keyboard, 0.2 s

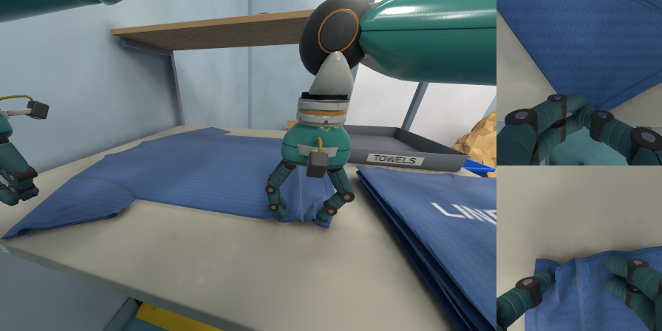R 92 190 221, 0 100 0, -97 0 26, 49, tips 0 -33 145, 12 33 146, -12 33 146. L -363 153 219, 1 100 0, 97 -1 -25, 0, tips 0 5 142, 12 -2 146, -12 -2 146. Base. Head 14 26. Camera 207, 0 43 90, 100 0 0

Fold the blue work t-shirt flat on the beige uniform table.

R> x44 thumb 0 14 -5 index 0 -11 -3 middle 0 -12 -3 L> thumb 0 -7 -5 index 0 6 -4 middle 0 6 -4
